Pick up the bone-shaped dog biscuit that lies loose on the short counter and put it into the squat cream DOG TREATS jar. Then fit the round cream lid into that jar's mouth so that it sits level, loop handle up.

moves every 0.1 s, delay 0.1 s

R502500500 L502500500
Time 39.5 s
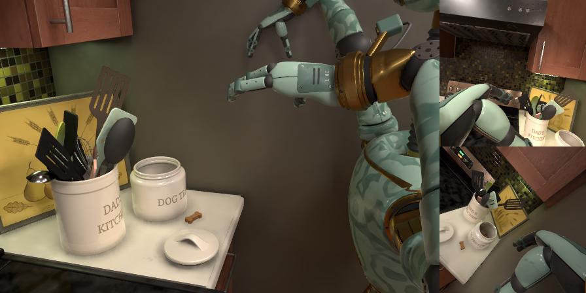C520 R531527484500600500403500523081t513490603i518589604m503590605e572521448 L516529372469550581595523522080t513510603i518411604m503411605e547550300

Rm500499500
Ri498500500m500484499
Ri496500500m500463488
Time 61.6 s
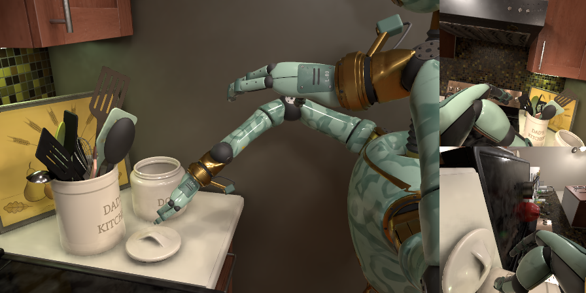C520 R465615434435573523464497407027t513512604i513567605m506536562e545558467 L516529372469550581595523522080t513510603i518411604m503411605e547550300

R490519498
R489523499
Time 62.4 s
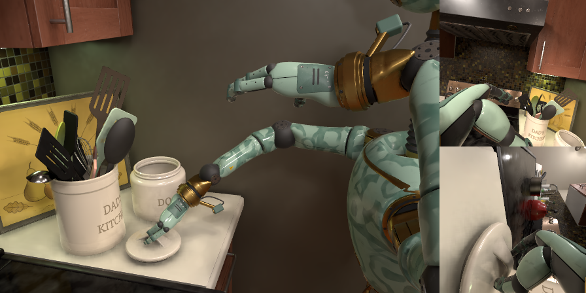C520 R458628433436573523464497407027t513512604i513567605m506536562e541575465 L516529372469550581595523522080t513510603i518411604m503411605e547550300

R503499500
hold
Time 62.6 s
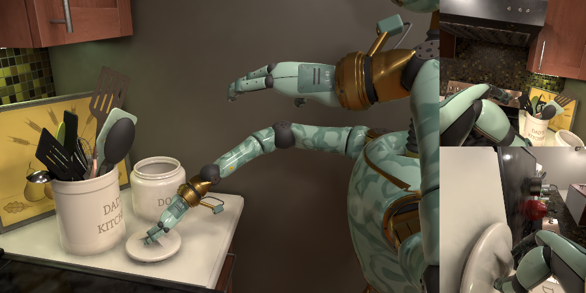C520 R458628434435573523464497407027t513512604i513567605m506536562e541576465 L516529372469550581595523522080t513510603i518411604m503411605e547550300

hold
hold
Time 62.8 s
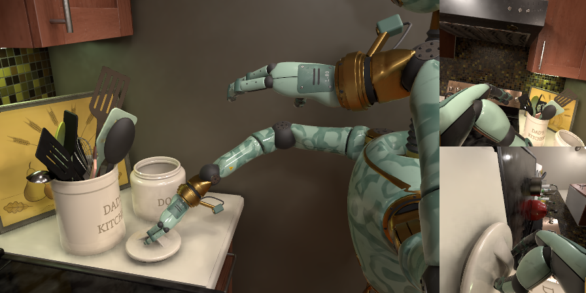C520 R458629434436573523464497407027t513512604i513567605m506536562e541576465 L516529372469550581595523522080t513510603i518411604m503411605e547550300

R504499499
R504498498
R504498499
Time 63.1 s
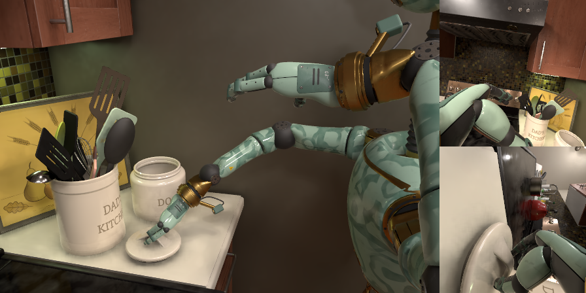C520 R458628433436573523464497407027t513512604i513567605m506536562e541575465 L516529372469550581595523522080t513510603i518411604m503411605e547550300

hold
hold
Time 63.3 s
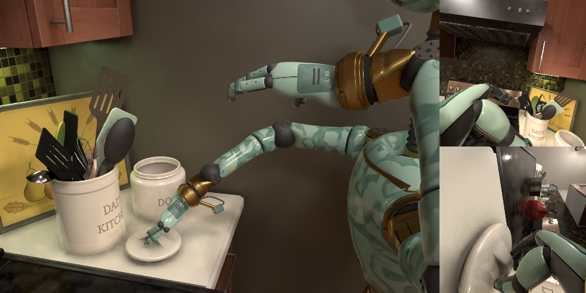C520 R459628433436573523464497407027t513512604i513567605m506536562e541575465 L516529372469550581595523522080t513510603i518411604m503411605e547550300

hold
Rt500505500i500495500
hold
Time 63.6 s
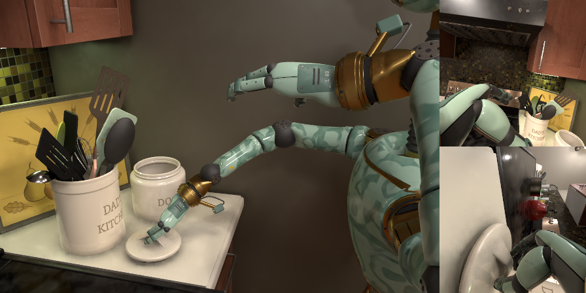C520 R459628433436573523464497407027t513512604i513567605m506536562e541575465 L516529372469550581595523522080t513510603i518411604m503411605e547550300

Rt500505500i500495500
Rt500504500i500494500
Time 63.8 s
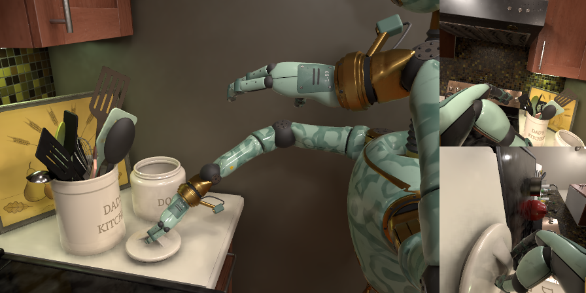C520 R459628433436573523464497407021t513515605i513563606m506536562e541575465 L516529372469550581595523522080t513510603i518411604m503411605e547550300

Rt500504500i500495500
Rt500504500i500494500
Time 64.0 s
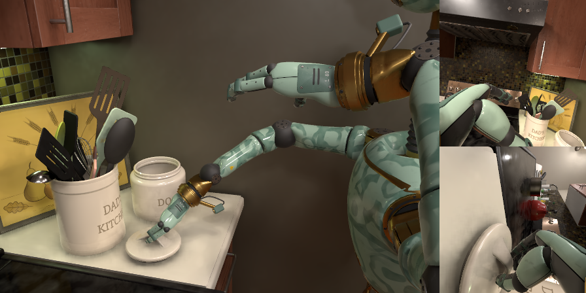C520 R459628433436573523464497407018t513517605i513560606m506536562e541575465 L516529372469550581595523522080t513510603i518411604m503411605e547550300

Rt500504500i500494500
Rt500504500i500494500
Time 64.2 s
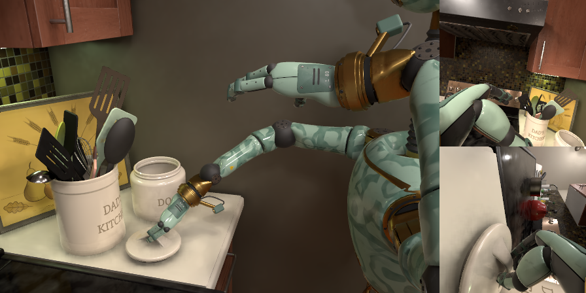C520 R459628433436573523464497407014t513520605i513557606m506536562e541575465 L516529372469550581595523522080t513510603i518411604m503411605e547550300

Rt500504500i500494500
Rt500505500i501494500
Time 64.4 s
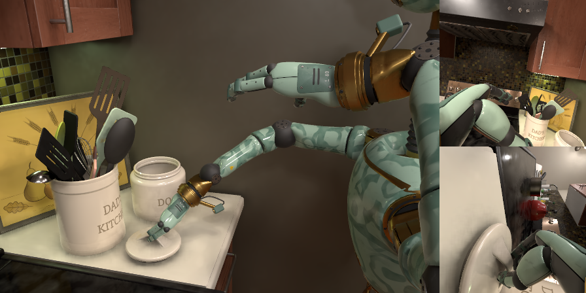C520 R459628433436573523464497407010t513522605i513553606m506536562e541575465 L516529372469550581595523522080t513510603i518411604m503411605e547550300

Rt500505500i500499500
Rt500505500i500500499
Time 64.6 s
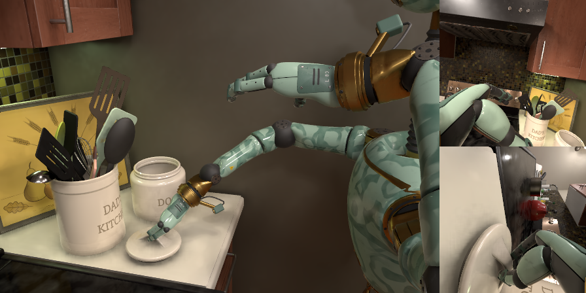C520 R459628433436573523464497407007t513524605i513551606m506536562e541575465 L516529372469550581595523522080t513510603i518411604m503411605e547550300

Rt500503499i501494498
Rt500506498i502489497m500500498
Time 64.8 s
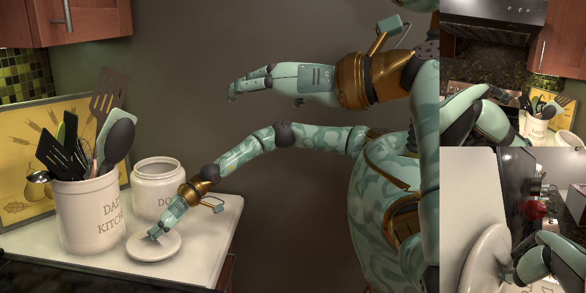C520 R459628433436573523464497407006t513526605i513552606m506536562e541575465 L516529372469550581595523522080t513510603i518411604m503411605e547550300

Rt500509497i502485496m500500497
Rt500510497
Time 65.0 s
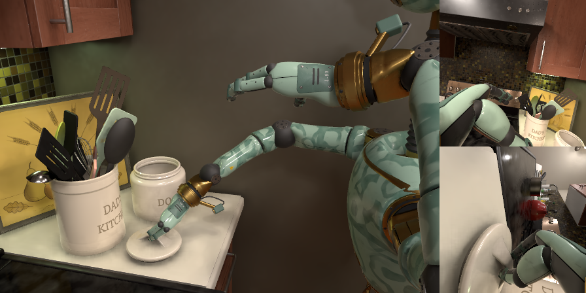C520 R459628433436573523464497407005t513526604i514549605m506536561e541575465 L516529372469550581595523522080t513510603i518411604m503411605e547550300

Rt500511497m500500497
Rt501511497i502490497m500500497
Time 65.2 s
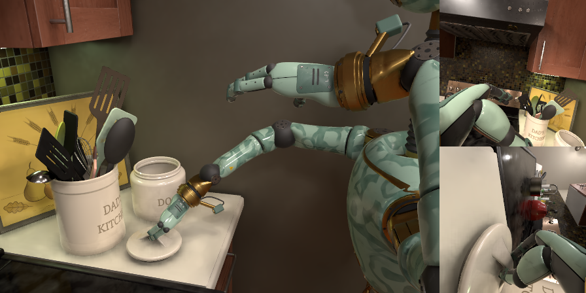C520 R458628433436573523464497407004t513526604i513547605m506536559e541575465 L516529372469550581595523522080t513510603i518411604m503411605e547550300

hold
hold
Ri501490496m500500497
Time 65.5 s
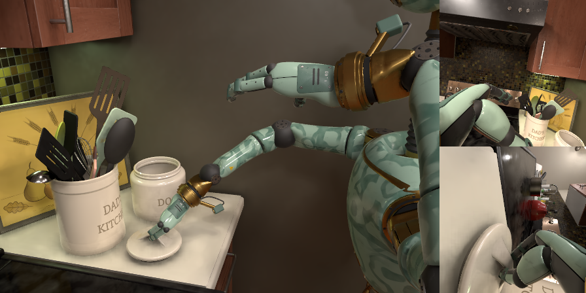C520 R459628433436573523464497407004t513526604i514548606m506536557e541575465 L516529372469550581595523522080t513510603i518411604m503411605e547550300

hold
hold
R504498499
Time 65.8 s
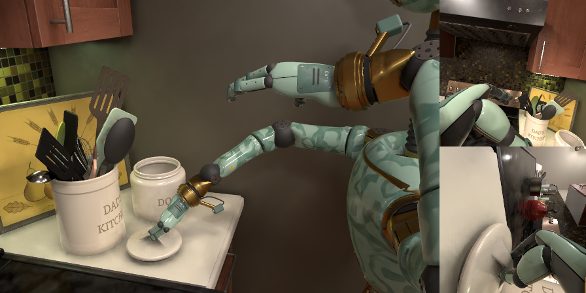C520 R458628433436573523464497407004t513526604i514547605m506536555e541575465 L516529372469550581595523522080t513510603i518411604m503411605e547550300

Ri501491497m500501499
R504499499
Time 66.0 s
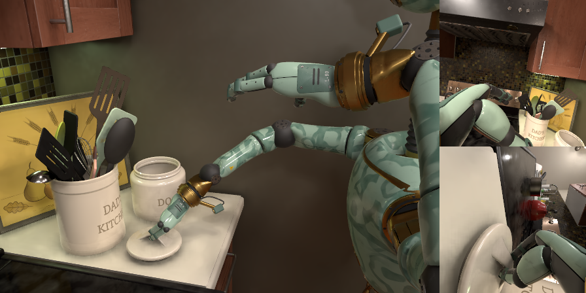C520 R459628433436573523464497407004t513526604i514547605m506536554e541575465 L516529372469550581595523522080t513510603i518411604m503411605e547550300

hold
R504497500
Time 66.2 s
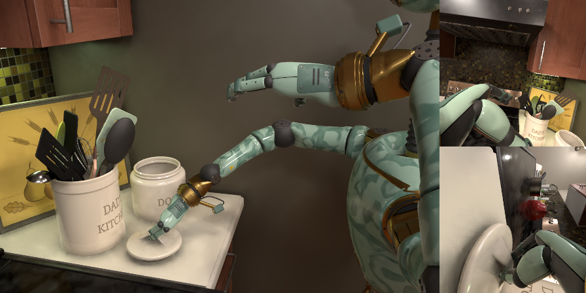C520 R459628433436573523464497407004t513526604i514547605m506537554e541575465 L516529372469550581595523522080t513510603i518411604m503411605e547550300

R505488500
R507476501500501500500
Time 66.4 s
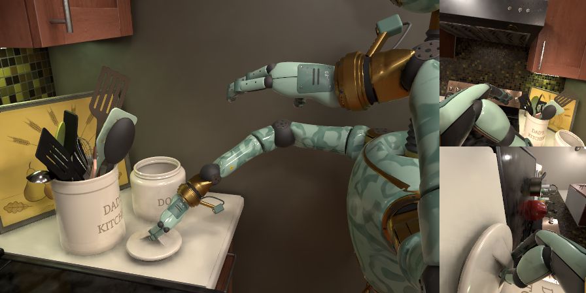C520 R459628433436573523464497407004t513526604i514548605m506537554e541574465 L516529372469550581595523522080t513510603i518411604m503411605e547550300

R511462504500503500500
R515453507500504500500
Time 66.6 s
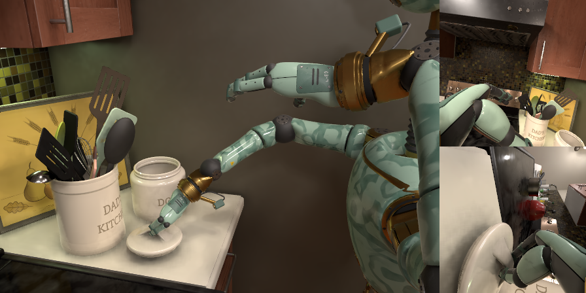C520 R459623433436573523463497407004t513526604i514548605m506537554e542570466 L516529372469550581595523522080t513510603i518411604m503411605e547550300

R517449508500504500500
R516448511500505500500
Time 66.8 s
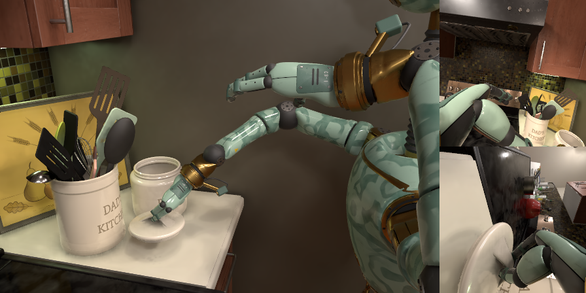C520 R461613435436573525461497408004t514526604i514547605m506537554e544561467 L516529372469550581595523522080t513510603i518411604m503411605e547550300

R512451518499507500500
R507457527499510500500
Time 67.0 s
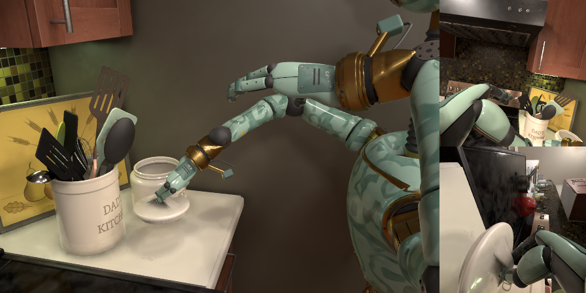C520 R465602437437573527458497409004t514526604i514547605m506537554e548554469 L516529372469550581595523522080t513510603i518411604m503411605e547550300

R499467538500513500500
R493478546501515500500
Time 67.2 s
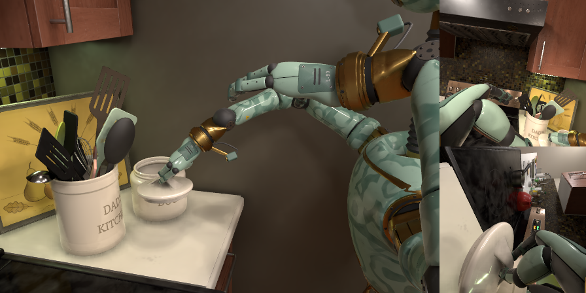C520 R466592443439573531451496413004t514526604i514547605m506537554e552550472 L516529372469550581595523522080t513510603i518411604m503411605e547550300

R489490549500515500500
R486498550500516501500
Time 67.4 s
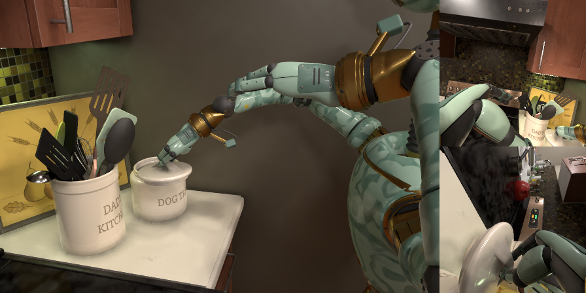C520 R464587453443573538442497419004t514526604i514547605m506537554e553550473 L516529372469550581595523522080t513510603i518411604m503411605e547550300

R486502548501516501500
R487504544501514500500
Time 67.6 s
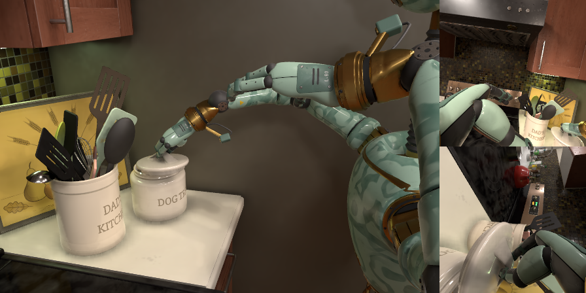C520 R461587464448574543433496426004t514526604i514547605m506537554e552552473 L516529373469550581595523522080t513510603i518411604m503411605e547550300

R490503534501511500500
R494503523501508501500
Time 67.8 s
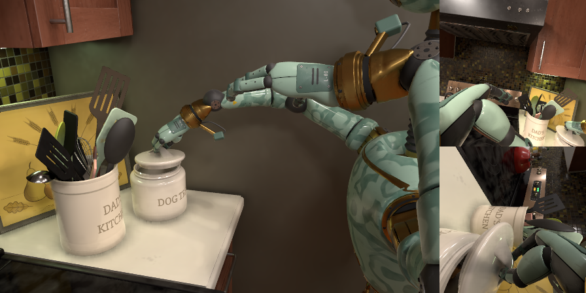C520 R458588475453574549426497433004t514526604i514547605m506537554e549555471 L516529373469550581595523522080t513510603i518411604m503411605e547550300

R498501511
hold
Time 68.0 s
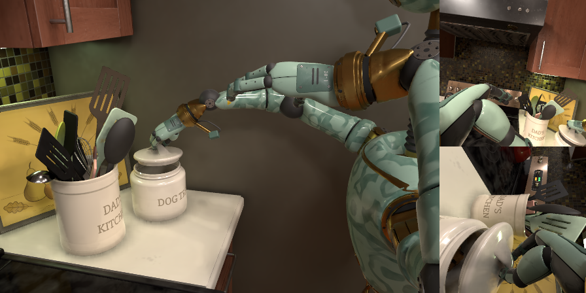C520 R456589480456573552422497438004t514526604i514547605m506537554e547557470 L516529373469550581595523522080t513510603i518411604m503411605e547550300

hold
R504500499
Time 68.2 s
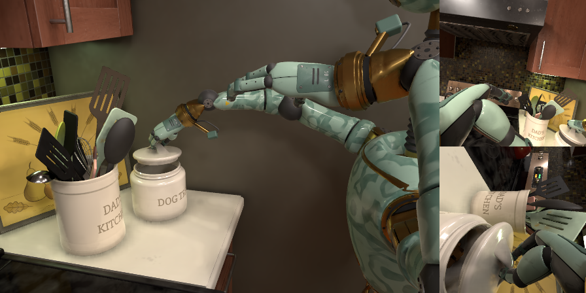C520 R455589481456573552421497439004t514526604i514547605m506537554e546558469 L516529373469550581595523522080t513510603i518411604m503411605e547550300

R503501499
R502507500
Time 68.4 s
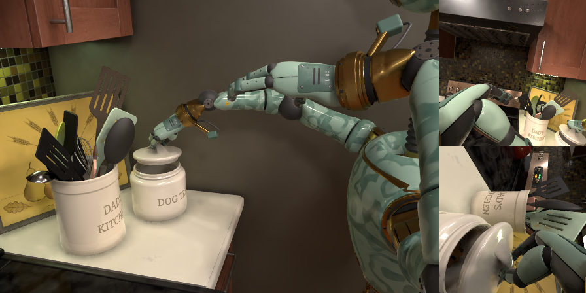C520 R455589481456573552421497439004t514526604i514547605m506537554e547558469 L516529372469550581595523522080t513510603i518411604m503411605e547550300

R501512501
R501514501
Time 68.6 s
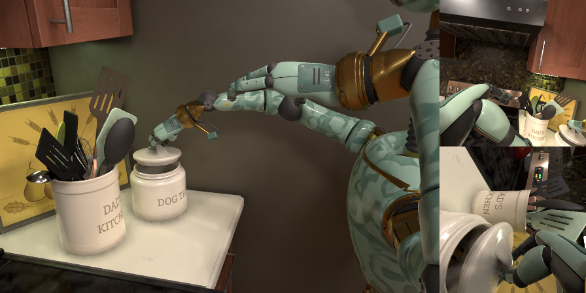C520 R455590481456573553421497439003t514526604i514547605m506537554e546559469 L516529372469550581595523522080t513510603i518411604m503411605e547550300

R502512499
R504511498
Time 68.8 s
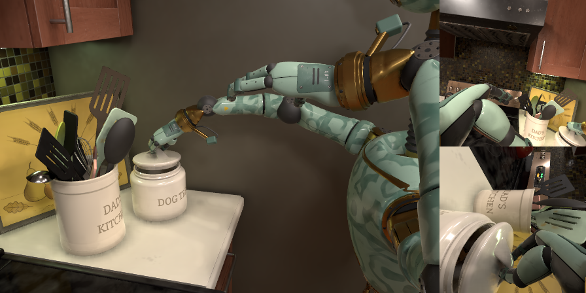C520 R454593482456573552421497439003t514526604i514547605m506537554e546561469 L516529373469550581595523522080t513510603i518411604m503411605e547550300

R504510499
R504506499
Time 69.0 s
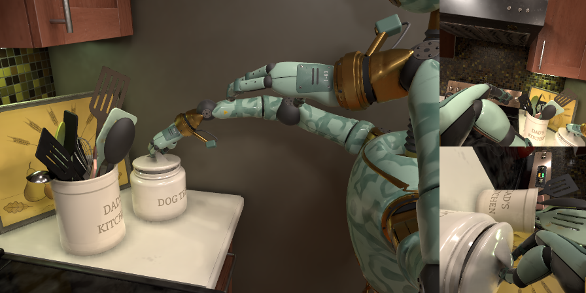C520 R454596482456573553421497439003t513526604i514547605m506537554e546561470 L516529373469550581595523522080t513510603i518411604m503411605e547550300

hold
hold
